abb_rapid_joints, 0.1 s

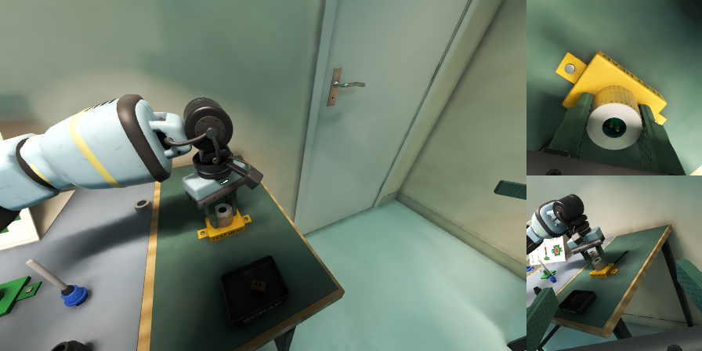R joints 39 45 49 132 -61 74 -10, 401 -335 187, 57 82 -7, 80 -57 -19, 110. L joints 137 22 -85 92 -83 98 -65, 547 73 37, 0 0 -100, -70 72 0, 40. Torso joints 201. Base. Camera 266 -4 333, 83 -4 -56, -5 -100 0
T_ROB_R: MoveAbsJ [39.5,45.5,49.5,132.2,-60.9,73.8,-10.1], vmax, fine, tool0;
T_ROB_R: g_MoveTo 110.0;
T_ROB_L: MoveAbsJ [137.2,22.0,-85.2,92.0,-82.5,97.7,-64.9], vmax, fine, tool0;
T_ROB_L: g_MoveTo 40.0;
Set_torso [200.8];
Set_base [0.0,0.0,0.0];

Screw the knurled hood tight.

T_ROB_R: MoveAbsJ [39.5,45.5,49.5,132.2,-60.8,73.8,-10.1], vmax, fine, tool0;
T_ROB_L: MoveAbsJ [136.4,21.4,-84.1,91.5,-82.8,99.2,-91.6], vmax, fine, tool0;
T_ROB_L: g_MoveTo 30.4;
Set_base [-0.1,-0.1,0.0];
